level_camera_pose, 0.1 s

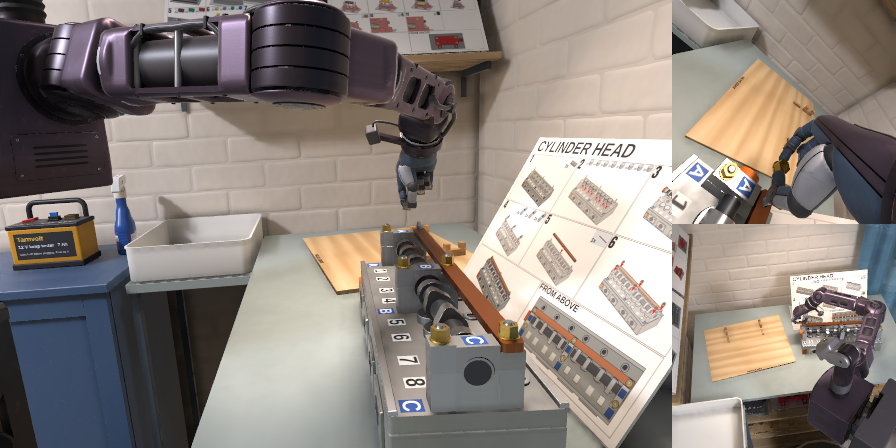R 116 136 733, 0 100 0, 0 0 100, 6, tips 15 25 91, 16 48 93, 5 38 53, -8 35 47, -18 35 43. Base. Camera 294, -1 21 98, 100 5 0
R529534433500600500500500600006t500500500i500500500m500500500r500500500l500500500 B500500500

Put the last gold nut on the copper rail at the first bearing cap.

R532534428500600500500500600000t501506497i500492495r500499501
